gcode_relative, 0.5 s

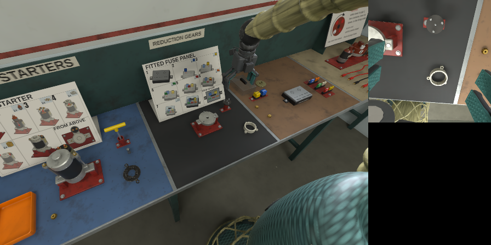R 646 -216 219, 0 -1 -100, -28 -96 1, 112. Camera 204 326 730, 55 -32 -77, -51 -86 -1

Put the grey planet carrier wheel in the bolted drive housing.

G91 G1 X8.6 Y16.9 Z-5.5 A0.0 B0.4 C-0.3 S111.9
